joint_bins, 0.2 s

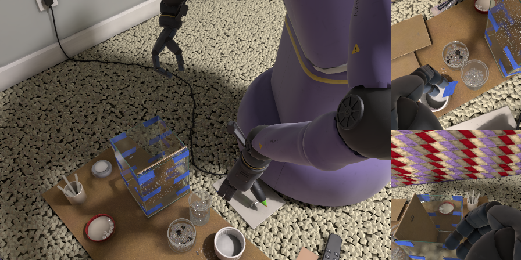R joints 64 21 -81 88 46 -39 60, 504 42 379, -45 47 -76, 88 36 -30, 22, tips 16 21 105, 26 59 106, 7 59 106. L joints 41 60 -88 98 17 -32 132, 333 301 255, -24 -60 -76, -51 -59 62, 83, tips 17 31 90, 26 -113 92, 7 -113 92. Torso joints 16. Camera 457 747 942, -1 -65 -76, -100 2 0

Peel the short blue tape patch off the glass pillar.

130 130 130 122 166 132 117 68 128 128 128 128 128 128 128 128 128 132 140 130 145 139 139 123 255 128 128 128 128 128 128 128 128 128 128
